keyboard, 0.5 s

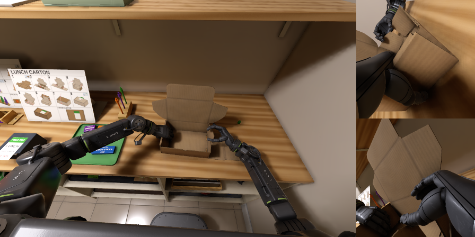R 153 540 358, -99 10 9, 5 -32 95, 38, tips 14 10 105, 18 60 105, 4 62 106, -6 66 104, -32 104 71. L -68 609 370, 11 97 24, -99 9 9, 32, tips 13 -19 105, 18 -65 106, 4 -62 106, -11 -61 102, -23 -61 92. Base. Head 3 50. Camera 630, 0 77 64, 100 0 0

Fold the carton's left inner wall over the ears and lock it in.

R> a1 z2 L> a6 r9 i1 j2 x6 thumb 0 -5 0 middle 1 0 0 ring 0 -2 0 little 1 2 0
